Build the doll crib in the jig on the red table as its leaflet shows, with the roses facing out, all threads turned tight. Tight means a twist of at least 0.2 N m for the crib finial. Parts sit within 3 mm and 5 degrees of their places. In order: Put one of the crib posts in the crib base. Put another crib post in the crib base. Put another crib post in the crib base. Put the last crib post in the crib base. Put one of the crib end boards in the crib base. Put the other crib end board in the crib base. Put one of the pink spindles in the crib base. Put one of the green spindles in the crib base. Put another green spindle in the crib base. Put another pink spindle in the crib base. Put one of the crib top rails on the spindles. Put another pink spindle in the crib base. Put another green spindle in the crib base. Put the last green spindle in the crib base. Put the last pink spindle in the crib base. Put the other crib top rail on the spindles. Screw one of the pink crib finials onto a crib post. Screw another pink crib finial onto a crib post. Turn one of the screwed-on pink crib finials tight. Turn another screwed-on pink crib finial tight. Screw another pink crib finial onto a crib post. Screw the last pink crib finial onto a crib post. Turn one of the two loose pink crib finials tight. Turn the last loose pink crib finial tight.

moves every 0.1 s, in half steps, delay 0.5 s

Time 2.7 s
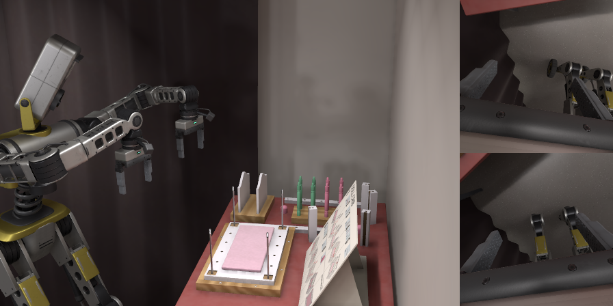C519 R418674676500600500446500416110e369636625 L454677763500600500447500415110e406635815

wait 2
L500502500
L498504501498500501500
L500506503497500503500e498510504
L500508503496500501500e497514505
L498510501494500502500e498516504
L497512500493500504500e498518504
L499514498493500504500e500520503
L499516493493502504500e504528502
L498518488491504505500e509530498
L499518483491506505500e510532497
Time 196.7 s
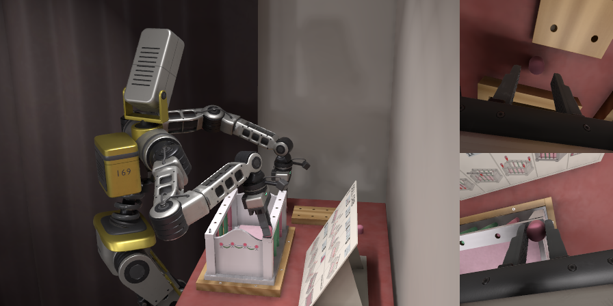C519 R519694629524597496480501402026e454661585 L540729763500600500481500402046e475651785

R500498500 L500544500
R500488500 L500528500
R500476500500498500507 L501510502500500500460
R500464500500490506500 L500500500500500500460
R500460500497482513500 L500498500500500500468
R500470500499478517500e533476501
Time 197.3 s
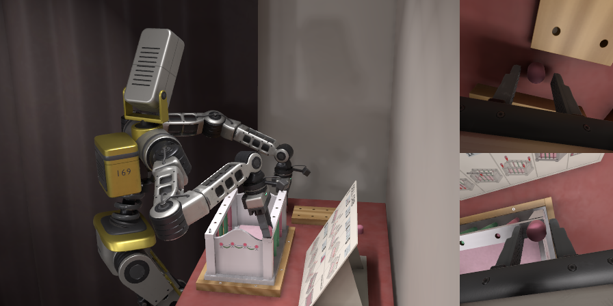C519 R518694629524597496480501402039e454660585 L540738763500600499481499402046e475657782

R498484501498474520500e526470499 L500500500
R498492501500472521500e524470501
R498496501501472520500 L500498500
R498500501503478516500 L499486498500498500500
R498502501502482512500 L494470492500496500500
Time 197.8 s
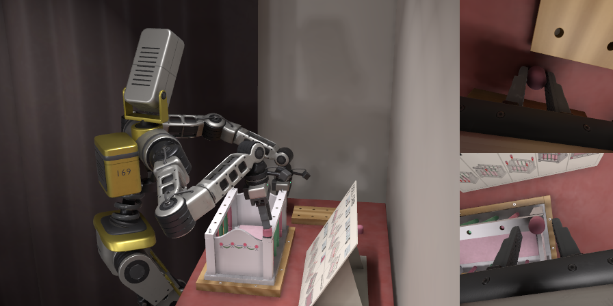C519 R518685629517599497491499400046e460657585 L540739764500600500481500402026e475658782

L479452481500484500500
Re503498500 L466440469500472500500e492436530
R499498498500500500500 L457434461500466500500e489426525
L451436457498464501500
L451438457498462501500
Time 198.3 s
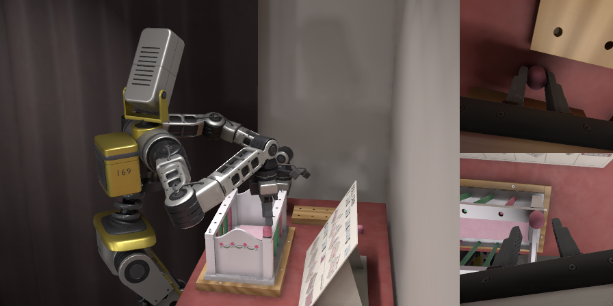C519 R518685630501600500514500401046e465653586 L539736763500600500482500402026e475656783

R501500502 L453440456498462501500
L453442456498464501500
L451444455500464503500
L453446456501462502500
L453448456500462500500e488446489
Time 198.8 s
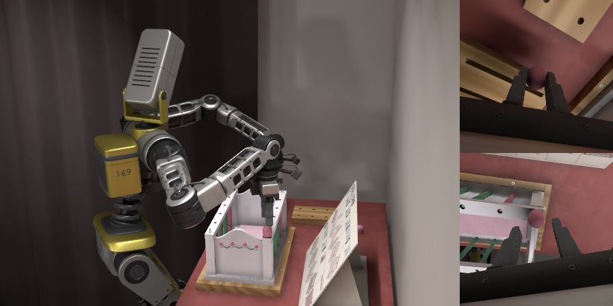C519 R518684629500600500515500401046e465653586 L528720753501600500512500401026e472639790

L453450456498462501500e486446486
L453450456498462501500
L453452456500462500500
L453454456500464500500
L453456456498464501500
